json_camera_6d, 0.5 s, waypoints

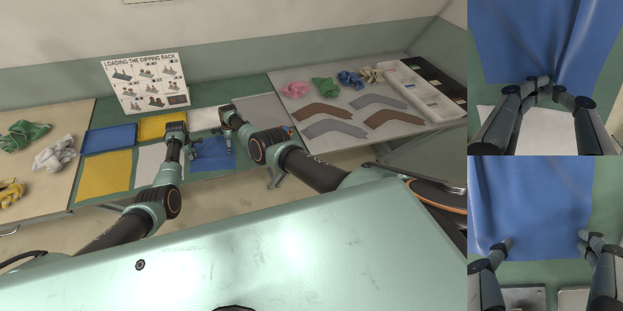R -42 -74 894, -7 49 87, -24 -86 46, 103, tips 0 -60 145, 12 60 147, -12 60 147. L -219 1 849, 6 46 88, 24 85 -46, 0, tips 0 8 144, 12 -2 146, -12 -1 145. Base. Camera 768, 0 -48 -88
{"right": {"position": [-0.042, -0.074, 0.894], "rotation": [-0.969, 0.172, -0.174, -0.235, -0.855, 0.462], "gripper": 0.103, "thumb": [0.000, -0.060, 0.145], "index": [0.012, 0.060, 0.147], "middle": [-0.012, 0.060, 0.147]}, "left": {"position": [-0.219, 0.001, 0.849], "rotation": [0.969, -0.240, 0.056, 0.238, 0.854, -0.462], "gripper": 0.000, "thumb": [0.000, 0.008, 0.144], "index": [0.012, -0.002, 0.146], "middle": [-0.012, -0.001, 0.145]}, "base": [0.000, 0.000, 0.000]}

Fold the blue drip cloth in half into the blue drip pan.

{"right": {"position": [-0.038, -0.077, 0.865], "rotation": [-0.969, 0.173, -0.174, -0.235, -0.856, 0.461], "gripper": 0.078, "thumb": [0.000, -0.048, 0.146], "index": [0.012, 0.045, 0.147], "middle": [-0.012, 0.046, 0.147]}, "left": {"position": [-0.221, -0.009, 0.839], "rotation": [0.969, -0.239, 0.056, 0.238, 0.855, -0.462], "gripper": 0.000, "thumb": [0.000, -0.023, 0.123], "index": [0.012, 0.023, 0.131], "middle": [-0.012, 0.022, 0.131]}, "base": [0.000, 0.000, 0.000]}
